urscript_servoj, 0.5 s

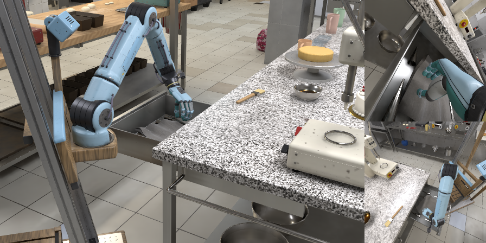R joints -42 41 9 104 134 -66 -49, 668 251 62, -12 -13 -98, 60 -80 4, 41, tips 15 18 124, 21 74 125, 4 75 125, -13 75 122, -28 78 109. Torso joints 508. Camera 170 -1552 889, 24 88 -42, 97 -26 2
servoj([-0.7338, 0.7101, 0.1592, 1.8080, 2.3310, -1.1515, -0.8537])
rq_move(146)
set_thumb([0.015, 0.018, 0.124])
set_index([0.021, 0.074, 0.125])
set_middle([0.004, 0.075, 0.125])
set_ring([-0.013, 0.075, 0.122])
set_little([-0.028, 0.078, 0.109])
set_torso([0.508])

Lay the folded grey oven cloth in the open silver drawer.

servoj([-0.7402, 0.7491, 0.1517, 1.8104, 2.3144, -1.1214, -0.8210])
rq_move(148)
set_thumb([0.015, 0.019, 0.124])
set_index([0.021, 0.075, 0.125])
set_middle([0.003, 0.075, 0.125])
set_little([-0.028, 0.077, 0.109])
